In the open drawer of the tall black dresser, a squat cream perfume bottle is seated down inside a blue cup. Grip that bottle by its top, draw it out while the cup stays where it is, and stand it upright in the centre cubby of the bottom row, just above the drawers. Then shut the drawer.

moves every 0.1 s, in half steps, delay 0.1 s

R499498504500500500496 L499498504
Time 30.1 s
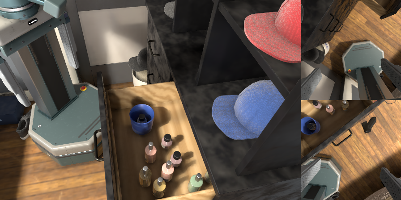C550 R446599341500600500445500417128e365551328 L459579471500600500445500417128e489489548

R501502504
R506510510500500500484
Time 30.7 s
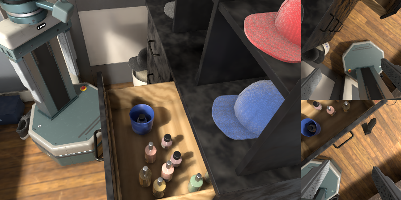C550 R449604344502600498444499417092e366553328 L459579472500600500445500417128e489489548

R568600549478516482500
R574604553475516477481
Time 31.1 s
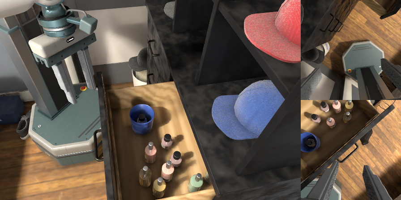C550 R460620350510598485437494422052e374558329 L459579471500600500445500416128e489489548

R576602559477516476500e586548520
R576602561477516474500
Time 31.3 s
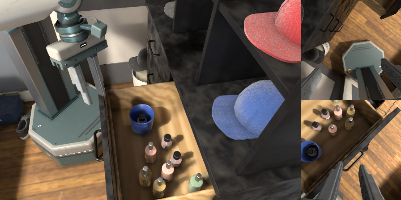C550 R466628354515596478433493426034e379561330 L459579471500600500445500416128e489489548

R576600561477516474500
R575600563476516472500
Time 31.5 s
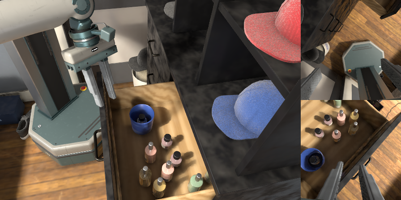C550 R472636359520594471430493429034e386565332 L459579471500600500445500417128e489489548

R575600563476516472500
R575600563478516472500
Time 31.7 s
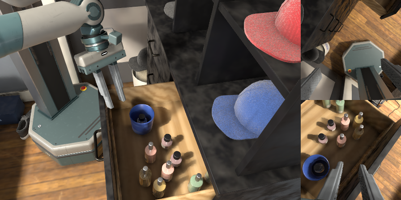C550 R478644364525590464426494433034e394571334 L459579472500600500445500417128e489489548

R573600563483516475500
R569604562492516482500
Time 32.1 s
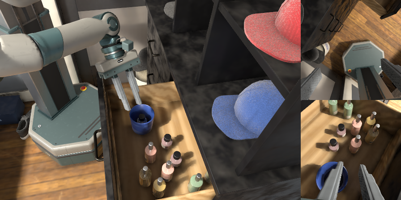C550 R490660373531583454420498440034e410584343 L460579472500600500445500417128e489489548

R536578537
R525558524
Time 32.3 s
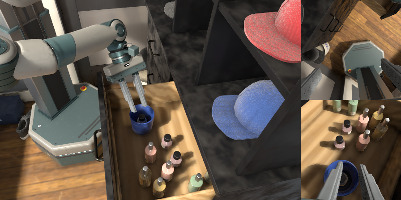C550 R494668377532583454418499442034e415590348 L460579472500600500445500417128e489489548

R513534513
R504518507
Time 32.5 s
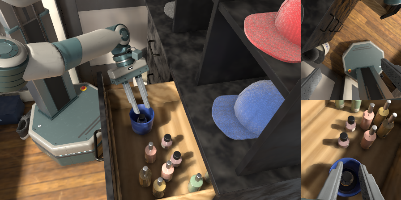C550 R496673379532582454418500443034e417594351 L460579472500600500445500417128e489489548

hold
hold
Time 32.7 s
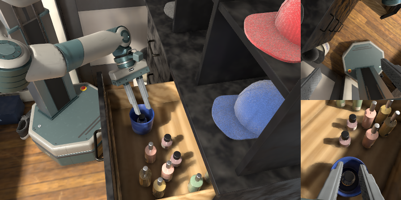C550 R497674380532582454418500443034e418595352 L460579472500600500445500417128e489489548

hold
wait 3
R496496499
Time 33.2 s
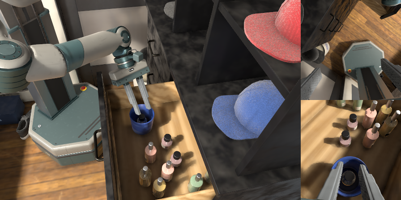C550 R497674380533582454418500442034e418595352 L460579472500600500445500416128e489489548

hold
hold
R498496501
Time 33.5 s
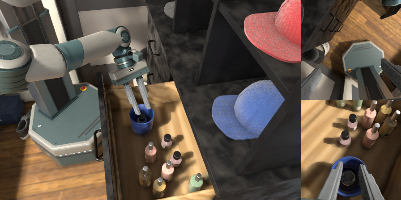C550 R497674380533582454418500442034e418595352 L459579472500600500445500417128e489489548

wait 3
R498506500
R498514500
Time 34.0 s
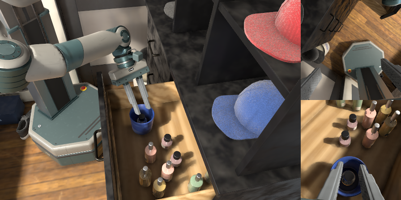C550 R497674380533582454418500442034e418595352 L460579472500600500445500417128e489489548

R499532498
R498544500
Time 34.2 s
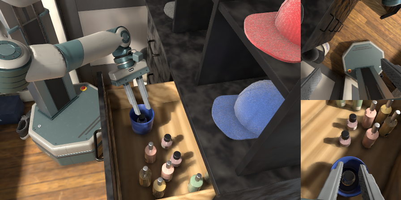C550 R497675380533582454418500442034e418595352 L459579472500600500445500417128e489489548

R498552500
R498550501
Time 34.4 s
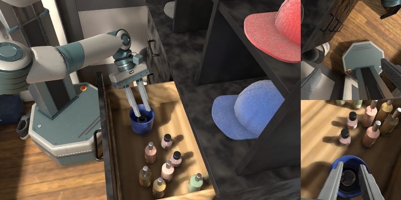C550 R497678379532582454418500442034e418597353 L459579472500600500445500417128e489489548

R498542500
R498534501
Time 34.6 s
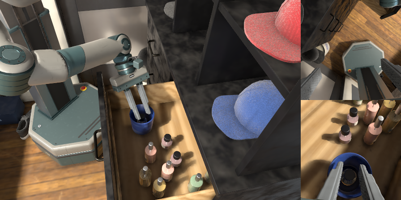C550 R497682379532582454418500442034e418600354 L460579472500600500445500417128e489489548

hold
hold
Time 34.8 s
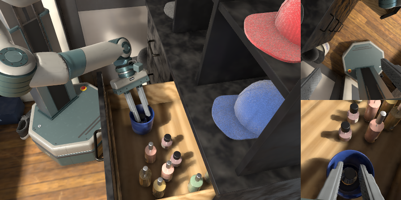C550 R497685379532582454418500442034e418602354 L460579472500600500445500417128e489489548

hold
hold
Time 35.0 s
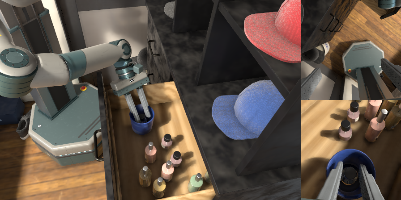C550 R497686379533582454418500442034e418602355 L460579472500600500445500417128e489489548

R498498501502500500466
hold
R498498500
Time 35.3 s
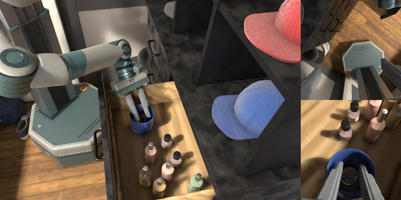C550 R497687379533582454418500442034e418602354 L459579472500600500445500417128e489489548

hold
R498494500
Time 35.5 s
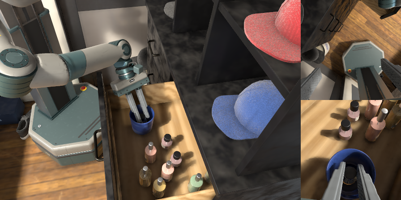C550 R497687379532583454418500442025e418602354 L460579472500600500445500417128e489489548

R498486500
R498470500
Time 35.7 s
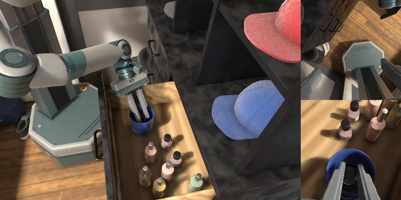C550 R497686379532583454418500442025e418602354 L460579472500600500445500417128e489489548

R500448502
R498424501
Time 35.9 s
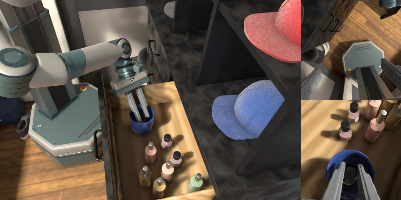C550 R497684379532583454418500442025e417601354 L460579472500600500445500417128e489489548

R498402501
R498394501
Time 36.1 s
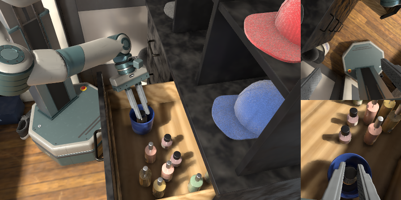C550 R497679379532583455418500442025e418599353 L460579472500600500445500417128e489489548

R498398500
R498416500
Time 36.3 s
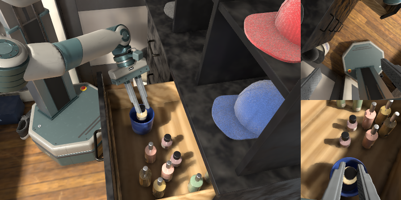C550 R497670379533583455418500442025e418594351 L459579472500600500445500417128e489489548

R498438500
R498460501
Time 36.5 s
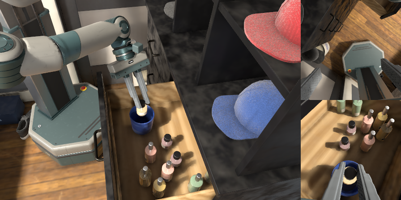C550 R497664379532583455418500442025e418589350 L459579472500600500445500417128e489489548

hold
hold
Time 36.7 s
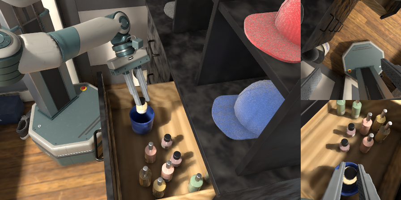C550 R497661379532583454418500442025e418587350 L460579472500600500445500417128e489489548

hold
hold
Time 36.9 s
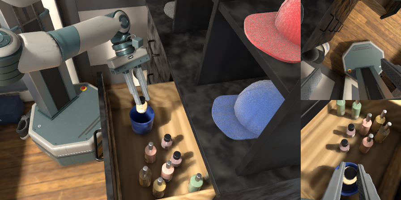C550 R497660379532583454418500442025e418587350 L460579472500600500445500417128e489489548

R502486500498498500500
R504474501498494500500
R509450504499484498500
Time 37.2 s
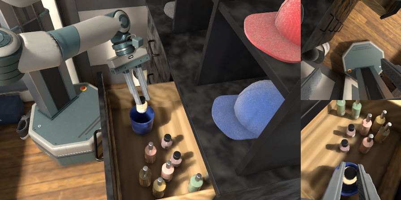C550 R497660379532583454419500442025e418587350 L460579472500600500445500417128e489489548

R514428510500476498500
R526400519500466498500
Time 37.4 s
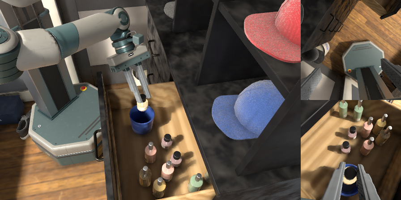C550 R498656380535582455421500439025e418585349 L460579472500600500445500417128e489489548

R534384529500458500500 L496498501
R545376544500454500500
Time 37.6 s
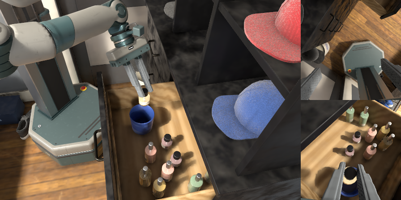C550 R500649381539582459427500432025e417580348 L459579472500600500445500417128e489489548

R553380560500452500500
R564390577500450500500
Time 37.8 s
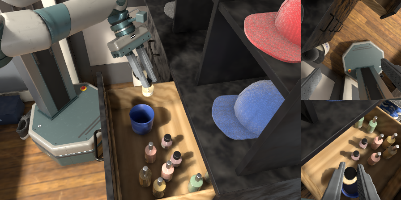C550 R503639384544583464436500423025e416574347 L459579472500600500445500416128e489489548

R571404589498450500500
R579422599498450500500
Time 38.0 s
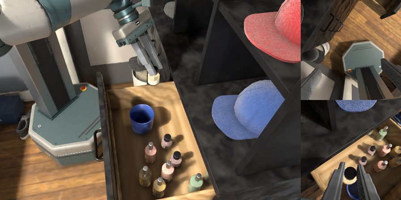C550 R509631390548583470447500415025e418568348 L459579472500600500445500417128e489489548

R586440605500450500500
R594458607500450498500
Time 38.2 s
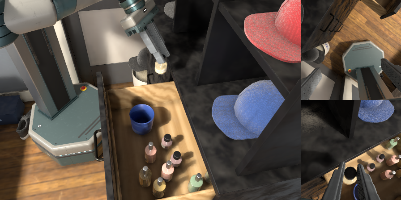C550 R515625398551583476459499409025e421564351 L459579472500600500445500417128e489489548

R600476606500450498500
R606492599500450498500
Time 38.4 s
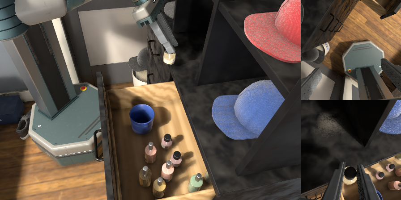C550 R522622406554583484472499404025e426562355 L459579472500600500445500417128e489489548

R608504590500452498500
R604514574500456498500
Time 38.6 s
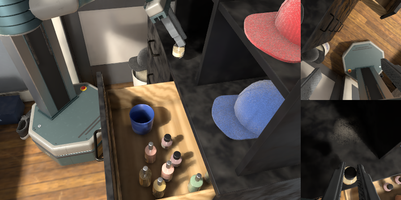C550 R531622414555583491485499401025e431562360 L459579472500600500445500417128e489489548

R594518555500462498500
R577520537500472498500
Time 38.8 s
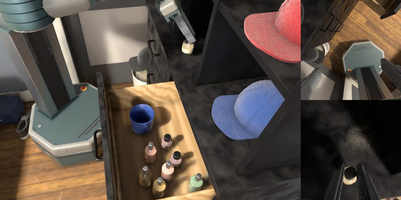C550 R539623420556583498497500400025e436563365 L460579472500600500445500417128e489489548

R560518523
R543516510500492498500
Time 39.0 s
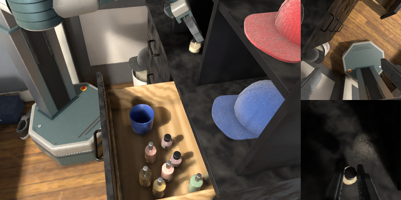C550 R546624423556583503505500400025e439565370 L460579472500600500445500416128e489489548

R528516505
R516514502
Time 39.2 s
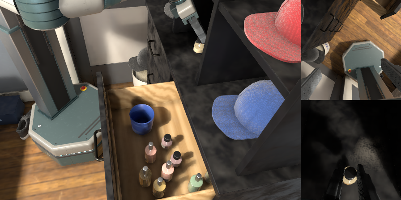C550 R550626424556583504507500400025e441567373 L460579472500600500445500416128e489489548

R506514501
hold
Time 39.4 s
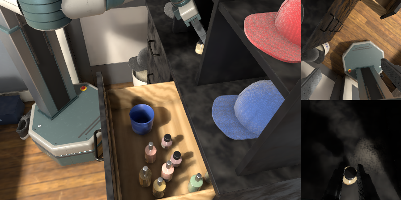C550 R551627424556583504508500400025e442568374 L460579472500600500445500417128e489489548

hold
R496500499
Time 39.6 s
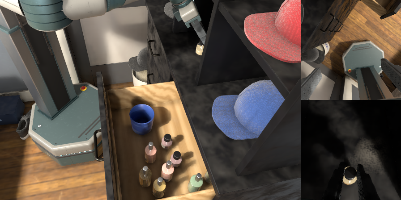C550 R551628424556583504508500400025e443569374 L460579472500600500445500417128e489489548

hold
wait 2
R496498499500500500531
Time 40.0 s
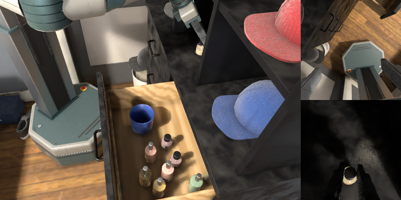C550 R551628424556583504507500400025e443569374 L459579472500600500445500417128e489489548

hold
hold
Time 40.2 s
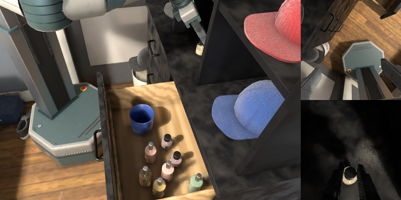C550 R551628424556583504507500400042e442569374 L460579472500600500445500417128e489489548

hold
R496498499
R486494499
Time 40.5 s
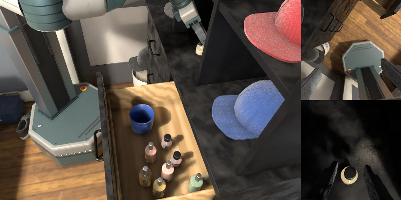C550 R551629424556583504507500400056e442569374 L460579472500600500445500417128e489489548

R472492495
R445484489
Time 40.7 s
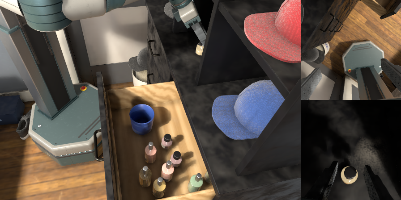C550 R551628424556583504508500400056e442569374 L460579472500600500445500417128e489489548

R420480481
R393480464500500498500
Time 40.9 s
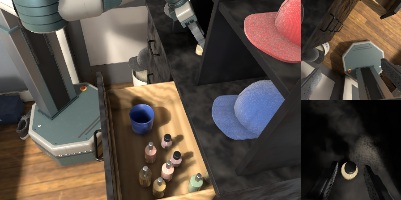C550 R547628423556583504507500400056e441568372 L460579472500600500445500417128e489489548

R378484450501500496496
R370490434499498496500
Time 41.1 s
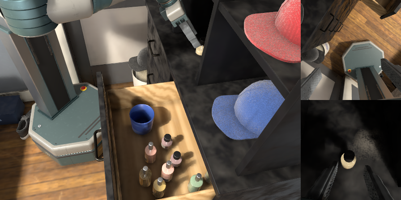C550 R539626421557582504507500400055e436567366 L460579472500600500445500417128e489489548

R368498423499496496491
R370504415499496496500
